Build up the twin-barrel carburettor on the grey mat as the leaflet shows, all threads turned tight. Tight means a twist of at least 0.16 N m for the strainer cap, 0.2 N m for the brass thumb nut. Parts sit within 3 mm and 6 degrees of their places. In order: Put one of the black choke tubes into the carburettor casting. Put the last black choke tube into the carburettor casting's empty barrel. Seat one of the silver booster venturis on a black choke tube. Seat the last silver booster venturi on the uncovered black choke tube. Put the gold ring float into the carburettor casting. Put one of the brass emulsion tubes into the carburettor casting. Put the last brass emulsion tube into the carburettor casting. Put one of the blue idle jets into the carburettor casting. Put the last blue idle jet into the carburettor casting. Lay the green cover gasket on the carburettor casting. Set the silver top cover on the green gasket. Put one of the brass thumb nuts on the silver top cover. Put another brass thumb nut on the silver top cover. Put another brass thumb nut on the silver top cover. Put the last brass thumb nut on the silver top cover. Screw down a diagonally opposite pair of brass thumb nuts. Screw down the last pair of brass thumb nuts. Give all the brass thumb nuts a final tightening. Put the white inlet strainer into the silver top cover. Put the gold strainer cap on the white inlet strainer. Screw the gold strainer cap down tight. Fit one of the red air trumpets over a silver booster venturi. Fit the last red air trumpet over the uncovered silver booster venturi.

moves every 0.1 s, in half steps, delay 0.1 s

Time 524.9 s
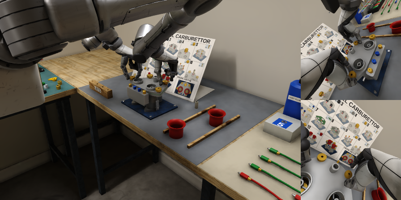C527 R514602498500600501577500563027t514525634i514589635m507547580r489543572e527507411 L477602513500600500401500487013t515470634i516429635m507451568r489453561e382507543

R494494500i502488501 Lt499506499i500493500m500501506r500501505
R499476496e497482500 Lt499507500i500496500m500500506r500501506
R506458489500498500500e502466487 L502494496500498500500t499504501i500499500m499500507r500501506
R519452465500496500500e513464465 L502476496500492500500t500501501i500501500m499500506r500502505
R532458438500496500500e525464440 L503458497500482500500t500499500m500501504r500502504
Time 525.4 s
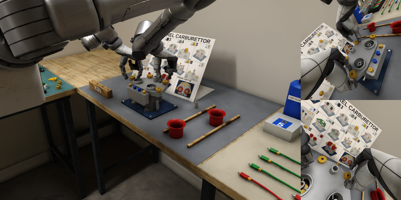C527 R513597499500600500577500564022t514524634i516578636m507547580r489543572e527503411 L476602514500600500401500487023t514477634i516422635m507452575r489455567e381507543

R543464420500496500500e533468419 L516456499501466501500t500499500m500500502r500501502
R547474413500494500500e533478410 L530466502501452501500m500500502
R550480413499494501500e530482404 L542478507500446500500
R550484413499494501500e525484404 L548492510501444499500
R550486413500494500500e519484401 L548504510503442500500
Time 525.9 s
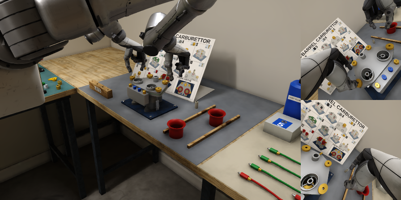C527 R524589479501600501573499568022t514524634i516578636m507547580r489543572e535495388 L482593515500600499411499454022t514476634i516423635m507453580r489457571e388503541

R549486412500494500500 L547510508503444500500
R547488413499494501500 L544516508503444500500
R544490416499496501500 L538524508501446501500
R534498437500496500500 L525532503501460499500
R521504461e498500466 L513534502501476499500e540530484
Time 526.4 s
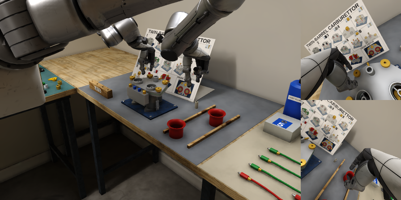C527 R537585455500600501570499572022t514524634i516578636m507547580r489543572e538492360 L494597518499600500446499416022t514476634i516423635m507453580r489457571e409508536

R507504482e497496491 L503524503501488499500
Re500500503
hold
hold
Lt500498500i500502500
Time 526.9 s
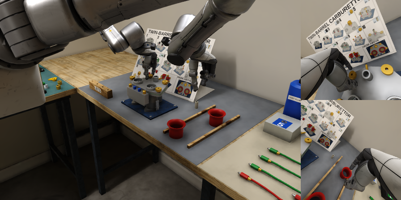C527 R540586450500600501569499573022t514524634i516578636m507547580r489543572e538492354 L496602518500600500456500410022t514476634i516423635m507453580r489457571e414512534

L497500500499502501500t501495500i500505500
L497500500
L497498500500500500500t501496500i500505500
Lt501496500i500505500
Li500505500
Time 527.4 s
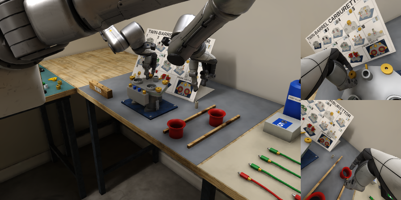C527 R541587450500600501569499572022t514524634i516578636m507547580r489543572e538492355 L496602518500600500455500411014t515471634i517427636m507453580r489457571e414512534

Lt501496500i500505500
L499498499500504500500t500501500i500501500
L497498500500522500500t501484495i502517494m500500498r500500499
L497498500500542500500t504467487i506533485m500500496r500500497
L497498500500550500500t506456478i509543476e467494515
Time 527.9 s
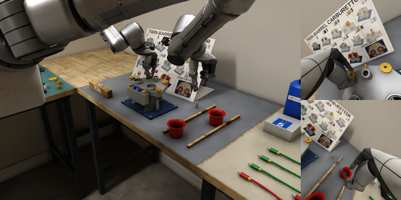C527 R541587450500600501569499572022t514524634i516578636m507547580r489543572e538492355 L496602518499600500449500414009t516468634i516432635m507453580r489457571e412512534

L496498498499552499500t506457478i509541476m500500497r500500497
L497498500499554499500t506457478i509542476m500500497r500500497
L497498500499554499500t505458478m500500497r500500497e467492512
L497498500499554499500t505458478i509543475m500500497r500500497
L500498500499552499500t505458478m500500497r500499497
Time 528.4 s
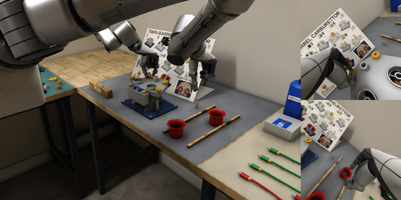C527 R540586450500600501569499572022t514524634i516578636m507547580r489543572e538492355 L496602518499600500415500447007t516465633i516432635m507453574r489457566e403510538

L500496503500532500500t505459479m500500497r500499497
L497496506500512500500t505459479m500500497r500499497
Lt505459479m500500497r500499498
Lt505459479m500499497
R494498503t500501500i500497500 Lt503468486i506534484m500499499
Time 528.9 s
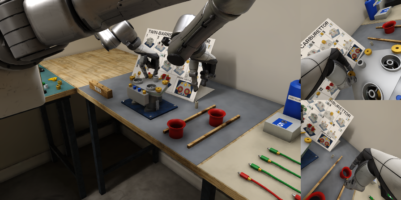C527 R541586450500600501569499572022t514524634i516578636m507547580r489543572e538492355 L496602517499600500405499470006t516465633i517433635m507452570r489455561e399508539

R484494512499498499500t501505499i501494499m500500499r500501499 Lt501489497i502512497m500500501
R468492525499494499500t500501500i500498500m500501500 Lt500501500i500499500
R447496543500490500500m500500501
R431502555500488500500m500500501r500500501e501504568 L497498506i500499499
R422508561500486500500e500506578 Lt500499500
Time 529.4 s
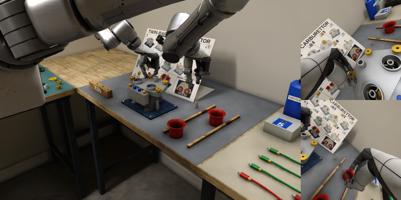C527 R534586455500600500566500575019t515526634i516575636m507547580r489544571e538492360 L496602517500600500405500470010t516468634i517431635m507452569r489455561e399508539

R421510562500486500500e497510581 Lt500501499i500498500
R422510560500486500500e493514582 Lt499506499i499493500m500501504r500501503
R425510561500486500500e488514583 L499496499t499508500i499491501m500500506r500501506
R429510556500486500500e486514577 L499480499500496500500t499506501i499495501m500500507r500502507
R438512548500488500500e486516566 L499464499500490500500t500502501i500500501m500500506r500501506
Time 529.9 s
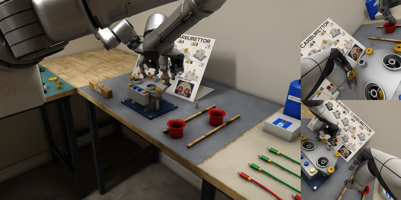C527 R516588471500600500557500582020t514526634i516576636m507547581r489544572e536494382 L496602518499600500405500470016t515472633i517426635m507453572r489455563e399508539

R458518529e493520542 L497460497500480500500i500502500m500501504r500500504
R480524511501498501500e500526523 L497462497500472500500t500499500m500500502
R496516501 L499468496500470500500t500499500m500500501
L500476494501474501500r500500501
L499496496501482501500
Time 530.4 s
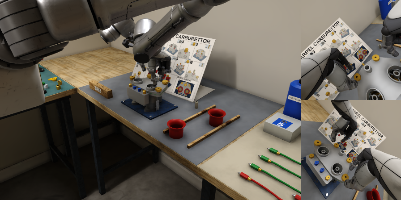C527 R505594480500600499551500586020t514526634i516576636m507547581r489544572e534499393 L496593518500600499412500452020t514475634i516424636m507453579r489456570e400502538

R497498497 L499512499
L499514499501498499500
hold
L499498499500500500500
hold
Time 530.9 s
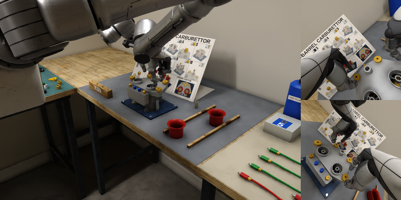C527 R505594480500600500551500586020t514526634i516576636m507547581r489544572e534499393 L496594518500600500417500445020t514475634i516424636m507453579r489456571e401504538

hold
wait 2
Lt500501500i500498500m499500501
Lt499508502i501489502m499499513
Lt496521502i503478502m498485538
Lt495529500i507472500m498461550
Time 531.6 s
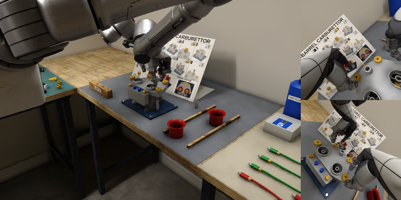C527 R505594480500600500551500586020t514526634i516576636m507547581r489544572e534499393 L496594518500600500417500445029t513480635i517416637m506454589r489456571e401504538

Lt496526497i505479498m500439538
Li506487497m502455516
Lm502472502
hold
hold
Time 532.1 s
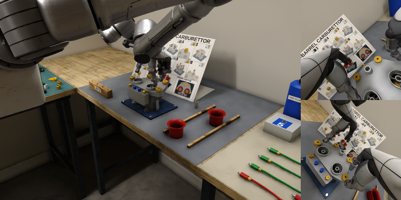C527 R505594480500600500551500586020t514526634i516576636m507547581r489544572e534499393 L496594518500600500417500445103t509510633i525391636m507391635r489456571e401504538

Rt500499500i500502500
Rt499492502i501511502m499501512
Rt496479502i502522502m498511534
Rt495470499i505529499m498541549
Rt496474497i508524497m498563539
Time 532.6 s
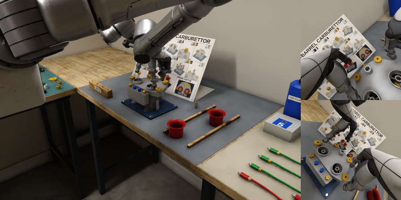C527 R505594480500600500551500586046t512511637i518594638m505552607r489544572e534499393 L496594518500600500417500445103t509510633i525391636m507388635r489456571e401504538

Rm502545518
Rm503527502
hold
hold
R499500499501498499500t500502500i500497500m500493500 L499500499t501494501i500500499m500504500
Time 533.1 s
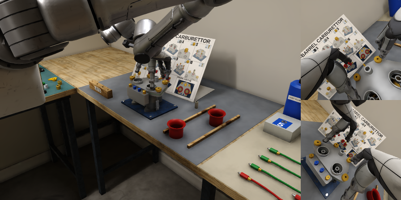C527 R505594480500600500551500586104t509491633i525612635m507611635r489544572e534499393 L496594518500600500417500445103t509510633i525391636m507388635r489456571e401504538

R499502499t501506501i500493501m500489501 Lt501491501i500504500m500508500
Rt501509500i500491500m500487500 L499502499t502489500i500506499m500510500
R499502499t502510500i500490500m500489500 Lt502490500i501504498m500510500
Rt502510500i500490500m500490500 L497502497t502490500i501503498m500510500
R499502499t502510500i501490500m500490500 Lt502490500i500504499m500511500
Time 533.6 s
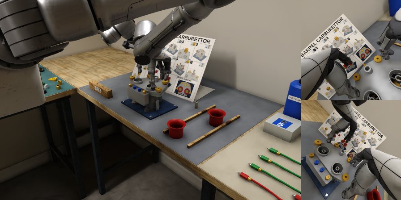C527 R505595480500600500550500587080t511502634i525600635m507596635r489544572e534500393 L496594518500600500417500445080t511496634i526399636m507400635r489456571e401504538

Rt502510500i500490500m500489500 L500502497t502490500i500507500m500511500
R499500499t502511500i500490500m500489500 Lt502489500i500510500m500511500
R500502497t502511501i500490500m500489500 L499500499t502490500i500510500m500511500
Rt502510501i500489500m500495500 L499500499t501491500i500511500m500511500e506498497
R499500499t502510500i500493500m500495500 L497502497t501492500i500511500m500505500
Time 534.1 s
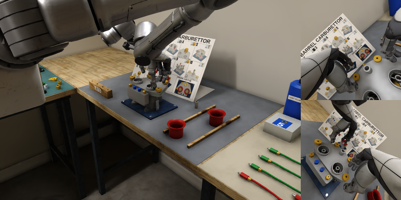C527 R505595480500600500550500587047t513518634i526583636m507579635r489544572e535501393 L496595518500600500417500445049t514480634i526412635m506418635r489456571e402505538

R499500499t501503500i500495500 Lt500499500i500511500m500505500
R499502499t501503500i500496500 L499502499t500498500i500505500
Rt500508498i500494499m500495498r500500499 Lt500501500i500501500m501500500
R499502499t500501500i500499500m500499500 L499502499t501489498i499504499m500504499r500500499
Rt500499500m500501500 Lt500500501i500502500m500501500r500501500
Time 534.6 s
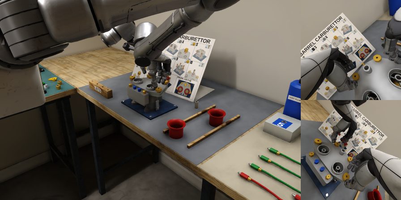C527 R505596480500600500550500587029t515528633i525574635m507573634r489544571e535501393 L496596518500600500417500445036t514476634i526423635m507424635r489456571e402505538

R497502497t500498501 L497502497t500498500m500501500r500501500
Rr500500501 Lt499503501r500500501
R499502499 L499502499
hold
R499502499 L499502499
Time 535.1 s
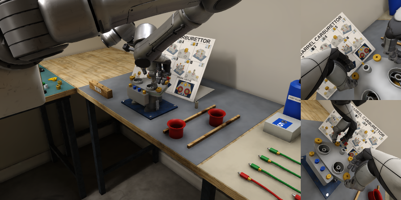C527 R505597480500600500550500587033t515527634i525575636m507575635r489544572e535502393 L496597518500600500417500445032t515474634i526424635m507425635r489457572e402505538

R499502499 L499502499
R499508499 L499508499
R499516499 L499514499
R500520497 L499518499
R500516497 L500516497
